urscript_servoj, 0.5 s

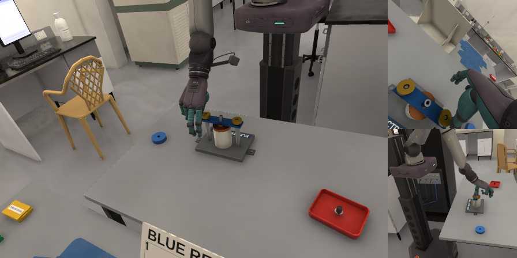R joints 15 54 13 110 -16 -18 -10, 551 10 126, 1 -1 -100, 96 27 0, 85, tips -9 -6 119, 24 94 126, 6 94 125, -10 40 66, -21 39 59. Torso joints 891. Base. Camera 1026 428 578, -58 -56 -60, -60 78 -15
servoj([0.2676, 0.9366, 0.2229, 1.9194, -0.2746, -0.3115, -0.1805])
rq_move(28)
set_thumb([-0.009, -0.006, 0.119])
set_index([0.024, 0.094, 0.126])
set_middle([0.006, 0.094, 0.125])
set_ring([-0.010, 0.040, 0.066])
set_little([-0.021, 0.039, 0.059])
set_torso([0.891])
set_base([0.000, 0.000, 0.0000])

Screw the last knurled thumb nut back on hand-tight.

servoj([0.6118, 0.9845, 0.4672, 1.9816, -0.7192, -0.2076, -0.2380])
rq_move(41)
set_thumb([0.018, -0.001, 0.125])
set_ring([-0.010, 0.040, 0.065])
set_little([-0.021, 0.038, 0.059])
set_base([0.000, 0.001, 0.0044])
